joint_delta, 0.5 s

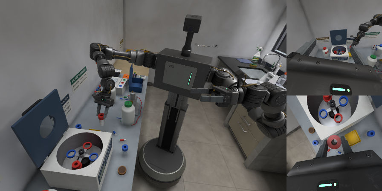R joints 108 56 -113 120 -64 -17 -34, 537 -357 296, 43 3 -90, 7 -100 1, 41. L joints 69 46 -23 115 -56 8 -104, 547 158 644, 41 -91 -7, -87 -37 -32, 110. Torso joints 860. Base. Camera 1074 156 940, -76 -33 -56, -44 89 7

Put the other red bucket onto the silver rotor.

R447410492212589590326490 L500500500501500500501500 B500500500
